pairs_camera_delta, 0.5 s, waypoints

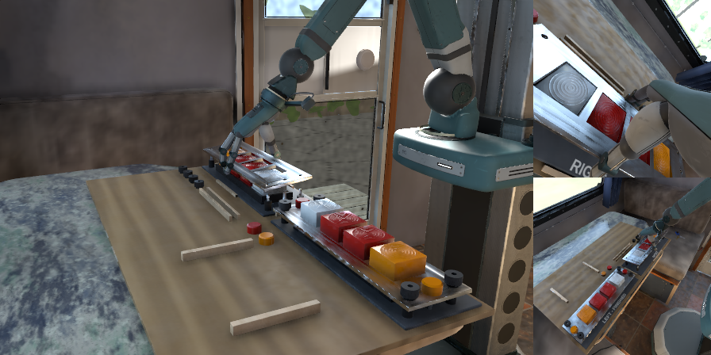R -31 -30 1096, 3 92 40, -95 16 -29, 96, tips 15 -15 122, 21 107 124, 4 105 125. Base. Camera 681, 0 -95 -30

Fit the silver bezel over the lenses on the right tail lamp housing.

position x=+1 y=+4 z=+2 rotation rx=-0.3 ry=-0.5 rz=+1.6 grip=-5 thumb thumb_x=+0 thumb_y=+16 thumb_z=+4 index index_x=+0 index_y=-11 index_z=+4 middle middle_x=+0 middle_y=-4 middle_z=+0 | base forward=+0 left=+0 turn_left=+0.0
